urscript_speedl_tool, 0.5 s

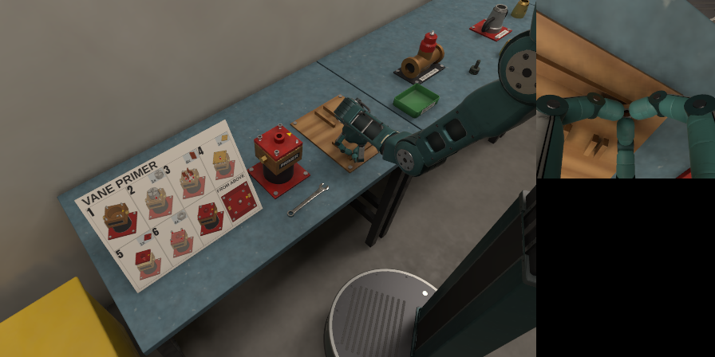R 265 940 837, 0 100 0, -78 0 -63, 8, tips 0 -11 136, 12 7 136, -11 6 136. Base. Camera 950, -2 78 62, 100 2 0

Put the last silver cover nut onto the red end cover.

speedl(in_tool([-0.008, 0.019, -0.139, 0.00, 0.00, -0.37]), a=5)
rq_move(255)
set_thumb([0.000, 0.000, 0.000])
set_index([0.000, 0.000, 0.000])
set_middle([0.000, 0.000, 0.000])
set_base([0.000, 0.000, 0.000])
